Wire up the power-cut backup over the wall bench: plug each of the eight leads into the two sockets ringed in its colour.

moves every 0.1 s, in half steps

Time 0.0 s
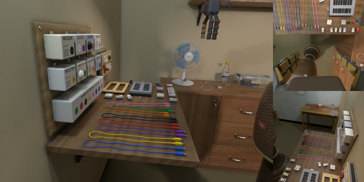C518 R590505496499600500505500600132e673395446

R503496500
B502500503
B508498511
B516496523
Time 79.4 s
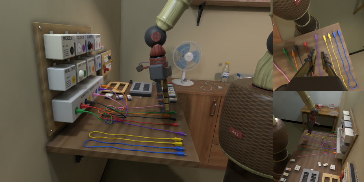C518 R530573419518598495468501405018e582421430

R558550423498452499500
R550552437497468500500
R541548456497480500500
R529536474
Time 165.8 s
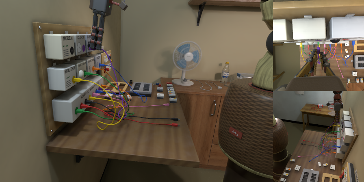C518 R458513440481598502509500600011e574420437

R476496502
R480496500502500501500
R484496501499500504500
R484492501501500506500
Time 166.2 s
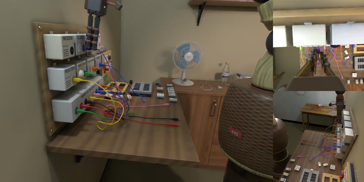C518 R454514440481598502509500600011e570423437

R479492502501500506500
R473492500501500506500
R472492501501500508500
R474492501
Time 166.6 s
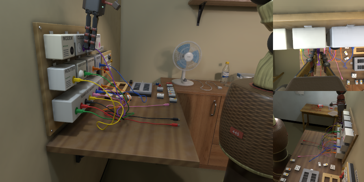C518 R452514441481598503509499600011e567426437

R472490501500500510500
R474492501
R484492501500500507500
R498494499499500504500
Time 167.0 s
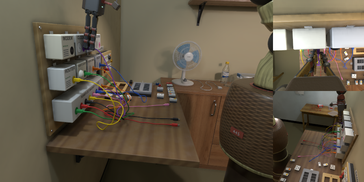C518 R451514441481598503509499600011e566427437

R504494498499500502500
R508494499
R510494497
hold
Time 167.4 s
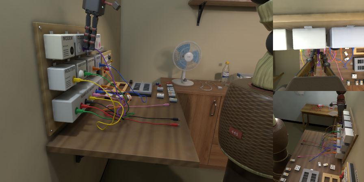C518 R451514441481598502509500600011e568425437

hold
R510494497498500499510
R510494497498500499507
hold
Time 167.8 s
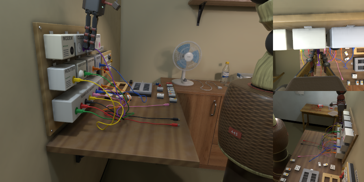C518 R451514441481598502509500600011e569424437

hold
hold
hold
hold
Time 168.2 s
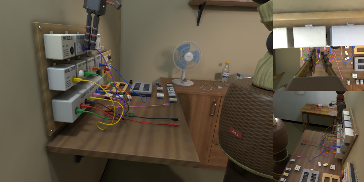C518 R453513440481598502509500600018e569424437

hold
R503496500
hold
hold
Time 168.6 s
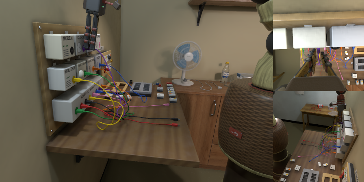C518 R452514441481598501509500600018e569424437

hold
R508478499
R517458498500498500500
R536440495500482500500
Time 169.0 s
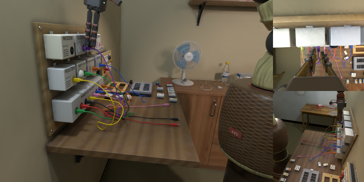C518 R454509440481598501507500600018e571423437

R556440495500462500500
R568454496497440500500
R572476497497422498500
R572500497497414498500
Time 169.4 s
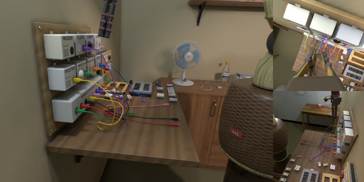C518 R468501440482598492462501593018e582414439

R570512497497412498500
R571520498496412495500
R574526501498412496500
R578534503498412496500
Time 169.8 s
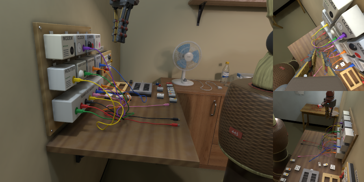C518 R482507440492598482415503553018e588411441

R579540502498414496500
R579548504499414494500
R578554506499416494500
R578560509501418496500
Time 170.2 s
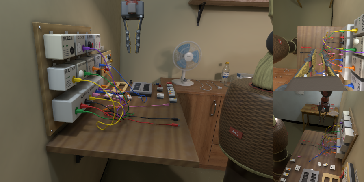C518 R498518441507598481400506495018e590410442

R580566507500418497500
R581572508500420497500
R580576510501422496500
R578582513502426497500
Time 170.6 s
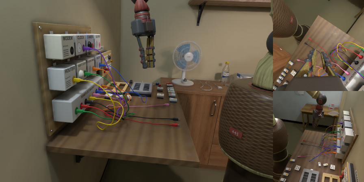C518 R514534443517598489419508442018e591411441

R578586513501430498500
R578592513501432498500
R575596514501436498500
R572600514503440500500
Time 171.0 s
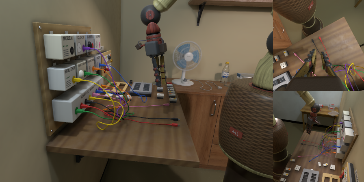C518 R527551446521598498450509414018e590414440

R572604514503446500500
R570606513503454500500
R566602512500462500500
R556590509500472500500
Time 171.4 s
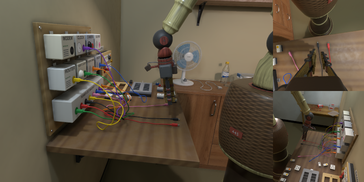C518 R542576449521598506485510402018e586420440

R545572506502482501500
R530552503
R522534501
R511514498500500500500
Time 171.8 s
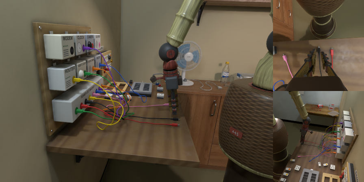C518 R548587450520598508490511401018e581426440

hold
R503496500
hold
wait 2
R498502499
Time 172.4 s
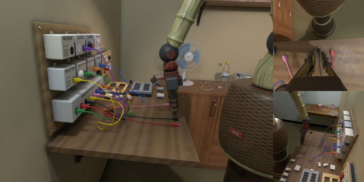C518 R548587450520598508490510401018e581426440

R494508498
R496516499502498501500
R497520500
R502524501
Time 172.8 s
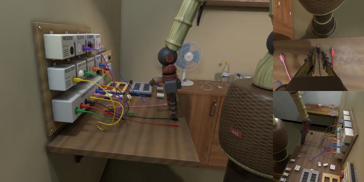C518 R546591450520598509491511401018e578429440

R500526503
R503522502
R502514501
R503506500
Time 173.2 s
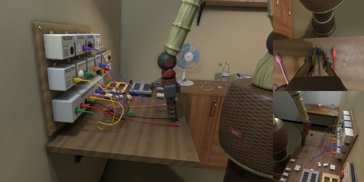C518 R546596450520598509491511401018e575433441

hold
R503500500500500500482
hold
hold
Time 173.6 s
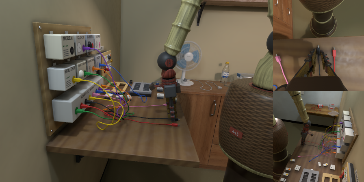C518 R546596450520598509491511401016e575433441

hold
hold
hold
hold
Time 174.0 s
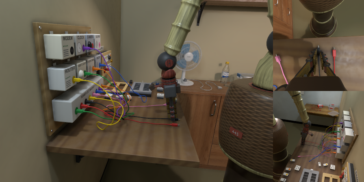C518 R546596450520598509491511401011e575433441

hold
hold
hold
R503480500
R502458501
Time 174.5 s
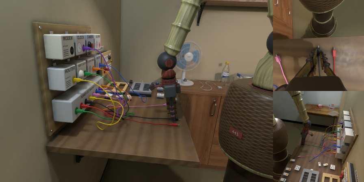C518 R546595450520598509491511401011e576432441

R498428499
R497404498
R489382494
R480368493500504500500
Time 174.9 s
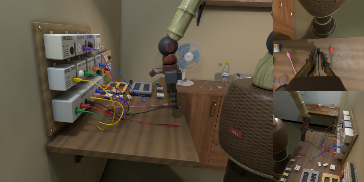C518 R545577450519598509491511401011e587420440

R471362488498514499500
R466362485500526497500
R459370482500540497500
R454376478498554499500
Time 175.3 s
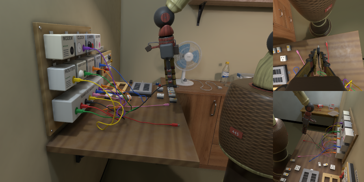C518 R538550447520598505474511404011e599409438

R451388476497566500500
R448398473497574500500
R449412472496580502500
R450424470496582502500
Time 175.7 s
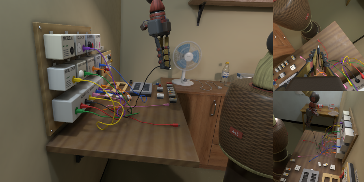C518 R527529442519598493431509428011e602405439

R451434468498584503500
R451440468499584502500
R451448468499584504500
R450454467499584504500
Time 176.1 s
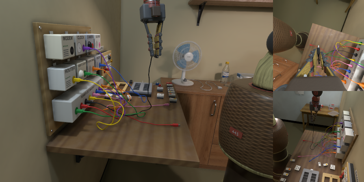C518 R517517436510598483402507480011e604403439

R452458467499586504500
R452462467500586503500
R451468466502586504500
R449474464502584504500
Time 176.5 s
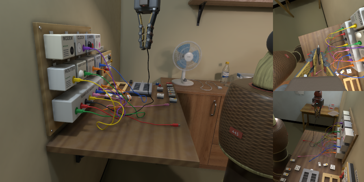C518 R506509429497598481409505540011e605402437

R448478466502584504500
R445480466502586504500
R441486466502586504500
R436492462502584504500
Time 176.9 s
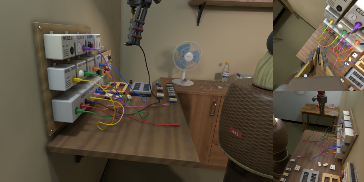C518 R494506422485598488448502585011e603403433

R424498461502582504500
R414504461503578502500
R402516467503562502500
R396524475502542501500
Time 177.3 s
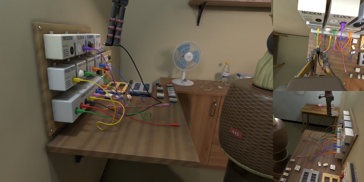C518 R476507414481598500498500600011e589410427

R408526486500522503500
R424520495
R449512502
R469506504
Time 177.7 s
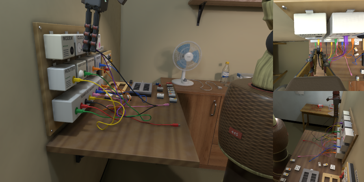C518 R459513412481598502508499600011e574420425

R486500505499500502500
hold
hold
hold
